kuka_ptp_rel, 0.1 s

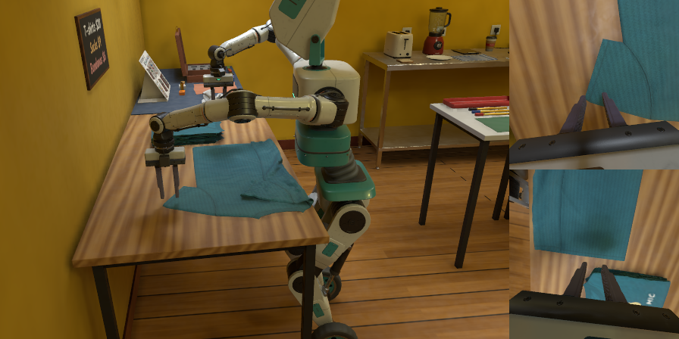R joints -38 134 36 101 -58 74 -64, 454 -308 173, 0 0 -100, 99 14 0, 35. L joints 102 25 -123 60 -65 72 -56, 596 239 44, 0 0 -100, -99 -11 0, 39. Torso joints 331. Base. Camera 293 1577 734, 0 -91 -41, -100 0 -2

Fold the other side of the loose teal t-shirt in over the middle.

L: PTP_REL {A1 -0.04, A2 0.21, A3 0.06, A4 0.14, A5 0.02, A6 -0.32, A7 0.26}
